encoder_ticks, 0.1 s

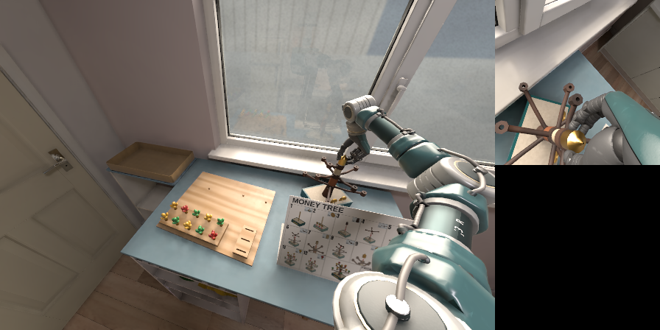R joints 63 84 -54 65 65 -101 102, 398 -674 1187, 18 27 -95, -54 -78 -33, 25, tips 14 27 124, 24 67 125, 5 68 125, -10 42 56, -22 42 51. Torso joints 885. Base. Head -30 40. Camera 125 -50 1616, 66 -38 -64, -50 -87 0
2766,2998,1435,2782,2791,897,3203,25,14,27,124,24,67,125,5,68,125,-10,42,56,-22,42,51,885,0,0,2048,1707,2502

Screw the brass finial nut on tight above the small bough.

2859,2982,1340,2753,2804,862,3321,10,17,42,121,23,60,123,6,60,122,-11,43,56,-22,42,51,884,0,0,2048,1707,2502
